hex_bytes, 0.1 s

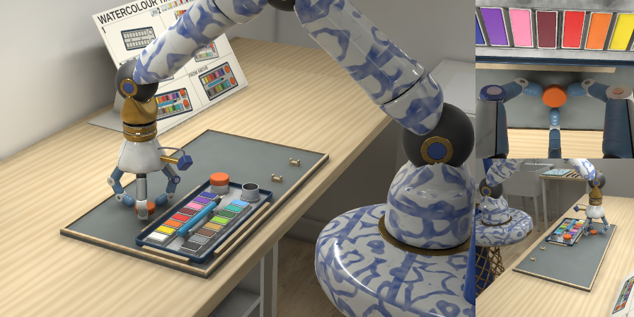R -171 704 1286, 0 100 1, -83 1 -55, 45, tips 0 -30 133, 26 15 132, -26 15 133. Base. Camera 716, 0 42 91, 100 0 0

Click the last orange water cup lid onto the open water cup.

800800800800800800B9E8007F87F47F87F87ED8087F87ED800800800
